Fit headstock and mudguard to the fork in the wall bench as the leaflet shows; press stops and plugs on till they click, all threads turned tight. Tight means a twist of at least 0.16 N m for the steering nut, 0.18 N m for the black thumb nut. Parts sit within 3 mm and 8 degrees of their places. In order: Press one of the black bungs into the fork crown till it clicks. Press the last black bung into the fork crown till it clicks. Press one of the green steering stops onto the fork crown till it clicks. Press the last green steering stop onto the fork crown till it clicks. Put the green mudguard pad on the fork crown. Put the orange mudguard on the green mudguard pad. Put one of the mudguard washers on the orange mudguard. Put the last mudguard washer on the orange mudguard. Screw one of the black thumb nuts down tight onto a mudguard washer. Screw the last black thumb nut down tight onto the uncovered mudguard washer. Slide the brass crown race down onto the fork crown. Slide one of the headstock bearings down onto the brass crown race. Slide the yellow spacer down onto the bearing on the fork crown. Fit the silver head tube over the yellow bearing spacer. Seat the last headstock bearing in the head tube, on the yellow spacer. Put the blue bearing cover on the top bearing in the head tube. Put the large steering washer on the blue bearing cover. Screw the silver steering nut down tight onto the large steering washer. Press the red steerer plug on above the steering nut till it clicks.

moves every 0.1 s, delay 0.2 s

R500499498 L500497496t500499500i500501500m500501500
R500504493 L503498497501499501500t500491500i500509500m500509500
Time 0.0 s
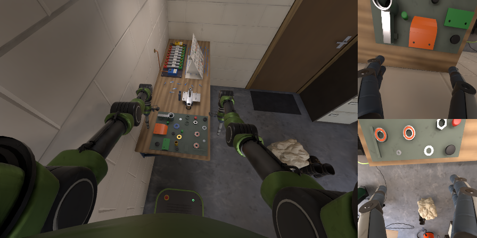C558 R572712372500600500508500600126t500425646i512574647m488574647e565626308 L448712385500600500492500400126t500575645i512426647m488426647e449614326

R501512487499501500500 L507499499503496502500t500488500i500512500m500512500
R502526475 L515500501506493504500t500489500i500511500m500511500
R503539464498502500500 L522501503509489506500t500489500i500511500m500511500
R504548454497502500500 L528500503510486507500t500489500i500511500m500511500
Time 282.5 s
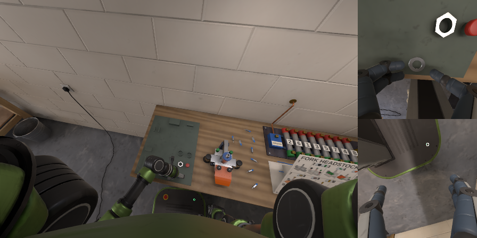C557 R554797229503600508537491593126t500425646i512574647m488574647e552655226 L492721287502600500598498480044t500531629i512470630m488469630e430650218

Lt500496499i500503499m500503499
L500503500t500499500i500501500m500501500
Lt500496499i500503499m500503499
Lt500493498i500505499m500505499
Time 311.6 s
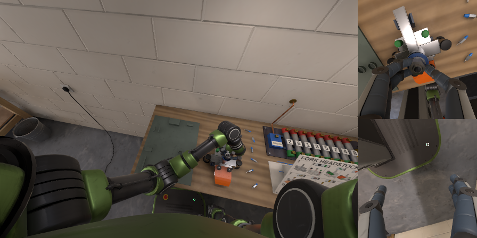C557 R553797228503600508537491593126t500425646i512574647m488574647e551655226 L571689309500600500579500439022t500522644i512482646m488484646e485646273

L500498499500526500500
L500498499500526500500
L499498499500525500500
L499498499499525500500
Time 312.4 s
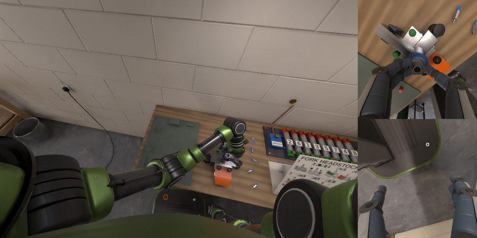C557 R553797228503600508537491593126t500425646i512574647m488574647e551655226 L571689309500600500540500408022t500522644i512482646m488484646e492640278

hold
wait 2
L500498499500498500500t500489496i500509497m500509497
L500498499500493500500t500500501i500501500m500501500
L500498499500478499500t500501500i500499500m500499500
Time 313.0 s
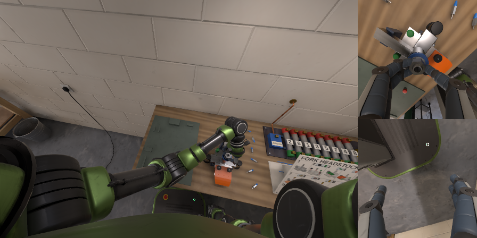C557 R553797228503600508537491593126t500425646i512574647m488574647e551655226 L571689309500600500532500405022t500522644i512482646m488484646e494639278

L500499499500462499500t500503500i500497500m500498500
L499499499500449499500t500503499i500496499m500497499
L499499499500442500500t500506500i500492500m500491499
L498499498500440500500t500506500m500490499
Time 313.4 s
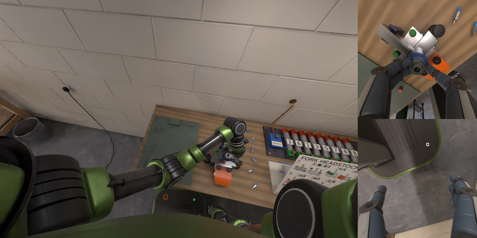C557 R553797228503600508537491593126t500425646i512574647m488574647e551655226 L572689309500600500547500412027t500525645i512480646m488481647e491641277

L499499498500439499500t500503501m500492500
L499499498500439499500t500500501m500497500
L500499499500442499500
L500499499500457499500t500499500i500499500
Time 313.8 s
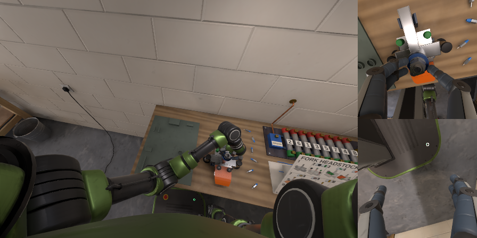C557 R553797228503600508537491593126t500425646i512574647m488574647e551655226 L571689309499600500589501455040t500530645i512474646m488472646e484646272

L500499499
L499499499501489499500
L499499499
hold
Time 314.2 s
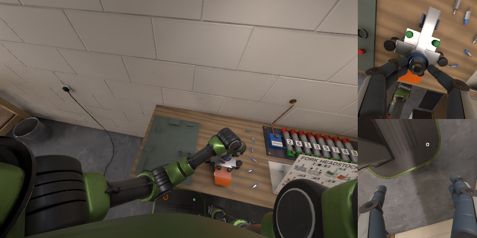C557 R553797229503600508537491593126t500425646i512574647m488574647e551655226 L572689309499600500600501502040t500529646i512473646m488472646e480649267

hold
Lt500496500i500504500m500503500
Lt500495500i500505500m500504500
Lt500495500
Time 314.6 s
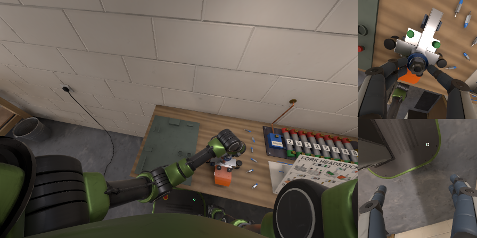C557 R553797228503600508537491593126t500425646i512574647m488574647e551655226 L572689309500600500600500508040t500529645i512472646m488472646e480649267

Lt500495500i500505500m500504500
Lt500501500i500505500m500504500
Lt500501500m500504500
Li500504500m500504500
